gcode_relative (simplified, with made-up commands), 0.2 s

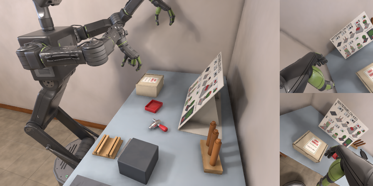R 457 35 187, -15 5 -99, 95 -26 -16, 81, tips 11 -12 123, 24 85 126, 7 84 125, -10 41 66, -22 40 60. L 652 223 400, 2 0 -100, -96 27 -2, 65, tips 15 -8 124, 21 -88 126, 4 -88 125, -12 -89 121, -28 -96 107. Base. Camera 615 -916 571, -11 85 -51, 99 9 -5

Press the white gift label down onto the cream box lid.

T1 G91 G1 X-3.4 Y-0.5 Z2.3 A-0.6 B0.3 C-0.5 S81.4
T2 G91 G1 X-0.4 Y1.1 Z0.0 A0.0 B0.0 C0.0 S64.4
